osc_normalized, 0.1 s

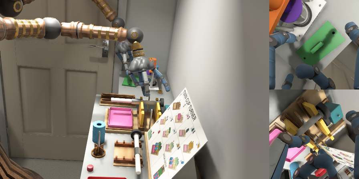R 790 10 164, 26 -39 -89, 7 -91 42, 36, tips 0 -28 179, 109 0 179, 0 27 179, 26 0 113. L 730 514 98, 34 -6 -94, -16 -99 0, 192, tips 0 107 179, 72 0 179, 0 -104 179, 26 0 114. Base. Camera 627 -1335 826, 7 90 -43, 100 -3 9

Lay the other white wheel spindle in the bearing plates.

[-0.028, -0.101, 0.020, -0.021, -0.017, 0.088, 0.64, 0.000, 0.000, 0.000, 0.000, 0.000, 0.000, 0.000, 0.000, 0.000, 0.000, 0.000, 0.000, 0.000, 0.000, 0.000, 0.000, 0.000, 0.000, -0.97, 0.000, 0.000, 0.000, 0.000, 0.000, 0.000, 0.000, 0.000, 0.000, 0.000, 0.000, 0.000, 0.000, 0.000, 0.000]
